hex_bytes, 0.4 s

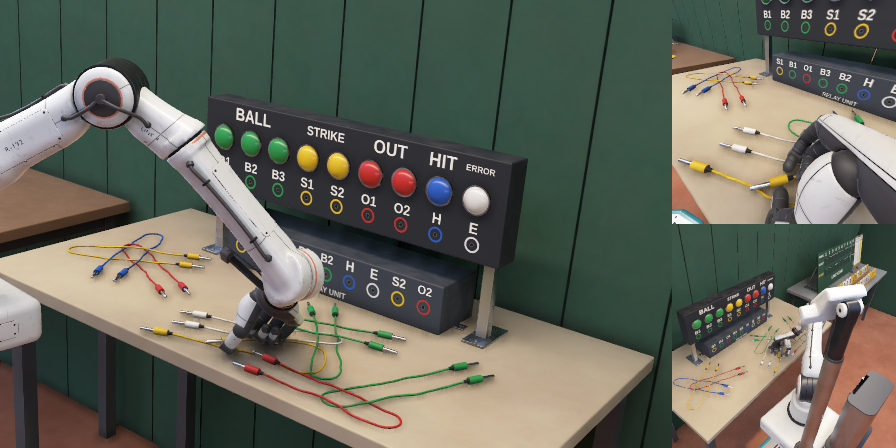R -144 755 1579, -50 86 13, 26 1 96, 13, tips 25 42 154, 25 90 157, 9 62 105, -14 58 93, -31 56 82. Base. Camera 755, 2 30 95, 100 -7 0

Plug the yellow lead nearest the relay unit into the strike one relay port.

92F8126538D6803864CBF8057D47F07F38537F48008008008008008007FA7F2817800800800
